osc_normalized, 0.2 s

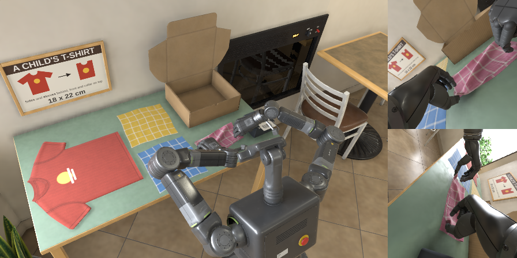R 559 -219 26, 37 0 -93, 9 100 3, 11, tips 15 29 124, 16 65 125, 6 44 74, -10 41 66, -21 39 60. L 542 -22 28, 37 -1 -93, -93 1 -37, 21, tips 15 -28 124, 21 -64 125, 4 -65 125, -12 -65 122, -28 -67 109. Base. Camera -236 574 1157, 59 -38 -71, -51 -86 4

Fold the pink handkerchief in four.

[-0.014, -0.005, 0.080, -0.001, 0.072, -0.006, 0.71, 0.000, -0.007, 0.000, 0.002, 0.010, 0.001, 0.000, 0.000, 0.000, 0.000, 0.000, 0.000, 0.000, 0.000, 0.000, -0.009, 0.007, 0.035, 0.009, 0.026, 0.000, 0.50, 0.000, 0.007, 0.000, 0.001, -0.012, -0.003, 0.000, -0.010, -0.002, -0.001, -0.008, 0.001, -0.002, -0.015, 0.001, 0.000, 0.000, 0.000]
